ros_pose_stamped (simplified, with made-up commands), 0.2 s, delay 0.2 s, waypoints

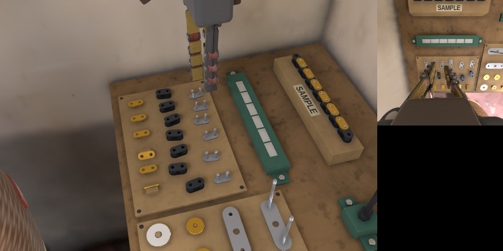R 539 -57 873, 0 0 -100, -40 -92 0, 23. Base. Camera 249 -407 1281, 37 53 -76, 78 -62 -6
pose: {position: {x: 0.5389, y: -0.0567, z: 0.8728}, orientation: {x: 0.979, y: -0.202, z: 0.001, w: 0.001}}
gripper: {position: 0.0230}
base: {forward: 0.0000, left: 0.0000, turn_left: 0.000}

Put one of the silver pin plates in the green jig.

pose: {position: {x: 0.5575, y: 0.0002, z: 0.8119}, orientation: {x: 0.987, y: -0.162, z: -0.001, w: 0.000}}
base: {forward: 0.0004, left: 0.0000, turn_left: 0.000}
